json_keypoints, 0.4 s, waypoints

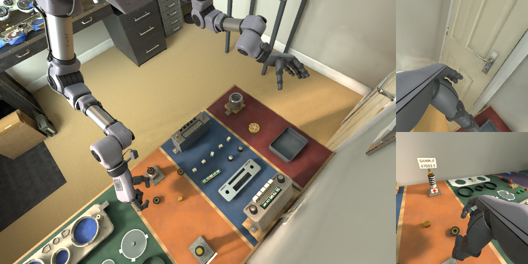R 406 -411 60, 30 36 -88, 70 -71 -6, 24, tips 15 19 108, 23 74 110, 5 43 74, -11 40 66, -27 37 59. L 495 254 191, 79 -21 -58, -26 -97 -1, 96, tips 15 12 123, 26 -105 124, 5 -106 125, -16 -106 122, -40 -102 103. Base. Camera 681 -345 778, -41 28 -87, 67 73 -8
{"right": {"points": [370.4, -454.3, 165.9, 390.9, -395.2, 61.1, 421.8, -426.9, 58.7], "thumb": [15.3, 19.1, 108.3], "index": [23.3, 73.7, 109.9], "middle": [5.0, 43.2, 74.2], "ring": [-11.3, 40.2, 65.6], "little": [-27.0, 37.5, 59.4]}, "left": {"points": [400.5, 279.2, 259.8, 480.4, 198.4, 190.1, 510.5, 310.4, 191.3], "thumb": [15.0, 12.0, 123.1], "index": [25.9, -105.4, 124.4], "middle": [5.0, -106.2, 125.3], "ring": [-16.1, -106.4, 121.7], "little": [-39.7, -102.0, 103.2]}, "base": [0.0, 0.0, 0.000]}

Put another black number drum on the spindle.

{"right": {"points": [376.0, -451.5, 116.3, 405.2, -396.8, 11.3, 431.2, -432.7, 9.2], "thumb": [15.6, 19.0, 108.3], "index": [23.5, 73.7, 109.1], "middle": [5.0, 43.3, 73.7], "ring": [-11.4, 40.2, 65.7], "little": [-27.3, 37.4, 59.5]}, "left": {"points": [400.5, 279.1, 259.7, 480.3, 198.2, 190.0, 510.6, 310.2, 191.1]}}
